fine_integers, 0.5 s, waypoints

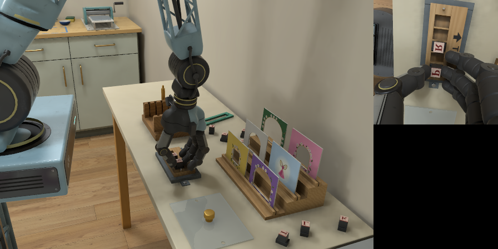R 443 132 852, -6 13 -99, 98 21 -3, 13, tips 0 -19 176, 30 24 178, 0 17 179, -30 24 178. Camera 274 -733 1378, 19 88 -43, 98 -21 1
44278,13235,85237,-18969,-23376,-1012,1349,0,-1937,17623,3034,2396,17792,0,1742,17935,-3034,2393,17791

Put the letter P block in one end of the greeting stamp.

44291,13239,85246,-18969,-23375,-1015,3489,0,-3175,17512,3034,2345,17820,0,2594,17762,-3034,2344,17819
